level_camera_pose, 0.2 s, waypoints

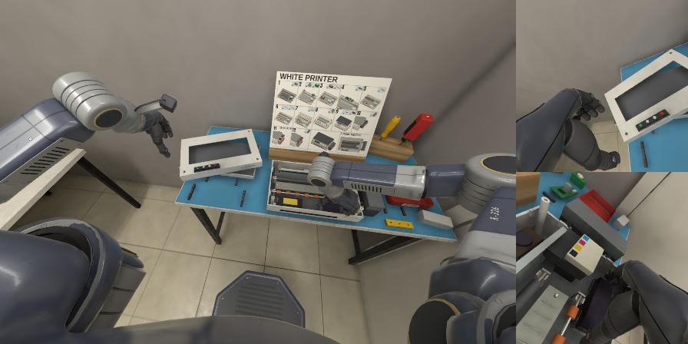R 290 585 282, 0 100 -1, 99 0 -13, 71, tips 15 -12 123, 15 105 124, 7 44 74, -10 40 65, -22 39 59. L -271 359 379, 4 100 4, 24 2 -97, 68, tips 15 -5 124, 21 -88 126, 3 -88 126, -12 -88 122, -27 -90 109. Base. Camera 1431, 0 80 60, 100 0 0
R573646321500600499599500487071t500500500i500500500m500500500r500500500l500500500 L432590345504600504524502403068t500500500i500500500m500500500r500500500l500500500 B500500500

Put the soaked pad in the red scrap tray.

R573647321500600499599500487071l501500499 Ll500499500
